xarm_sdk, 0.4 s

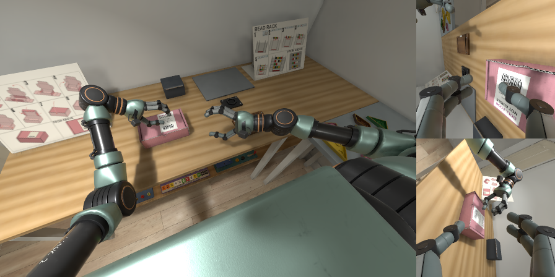R 435 -168 181, 52 83 -23, 36 3 93, 69, tips 0 -44 146, 12 43 147, -12 43 147. L 579 -14 137, -3 -79 -62, 2 62 -79, 42, tips 0 30 145, 12 -29 146, -12 -29 146. Base. Head -22 55. Camera 120 -28 583, 53 -21 -82, -37 -93 0
right.set_servo_cartesian([435.0, -168.2, 180.7, 103.7, -16.4, 144.0])
right.set_gripper_position(468)
right.move_thumb(0.0, -43.7, 145.9)
right.move_index(11.5, 42.9, 146.8)
right.move_middle(-11.5, 42.9, 146.7)
left.set_servo_cartesian([578.9, -13.7, 136.7, -128.1, -0.1, 178.0])
left.set_gripper_position(283)
left.move_thumb(0.0, 30.1, 145.3)
left.move_index(11.5, -28.8, 146.3)
left.move_middle(-11.5, -29.1, 146.3)
base.move(0.0, 0.0, 0.0)
head.move(-22.0, 55.0)

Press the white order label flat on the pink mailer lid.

right.set_servo_cartesian([435.1, -168.5, 180.6, 103.7, -16.4, 144.0])
right.set_gripper_position(473)
right.move_thumb(0.0, -43.9, 145.9)
right.move_index(11.5, 43.4, 146.8)
right.move_middle(-11.5, 43.2, 146.7)
left.set_servo_cartesian([579.6, -34.5, 89.1, -128.1, 0.0, 178.1])
left.set_gripper_position(284)
left.move_thumb(0.0, 30.1, 145.4)
left.move_index(11.5, -29.2, 146.1)
left.move_middle(-11.5, -29.1, 146.2)
base.move(0.0, -0.1, 0.0)
head.move(-21.8, 55.0)
